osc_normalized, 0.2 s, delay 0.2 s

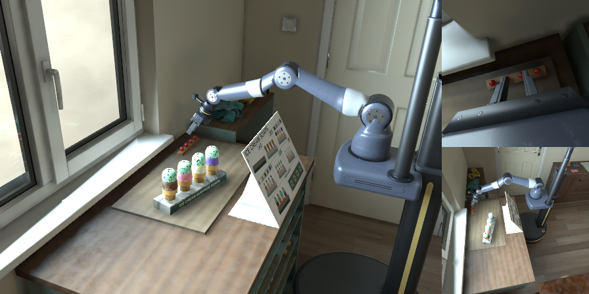R 846 -13 101, 54 1 -84, 2 -100 0, 33. Base. Camera 26 1608 900, 34 -83 -44, -92 -39 2

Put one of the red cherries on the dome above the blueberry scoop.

[0.008, -0.004, -0.023, 0.000, 0.000, -0.004, 0.41, 0.000, 0.000, 0.000]
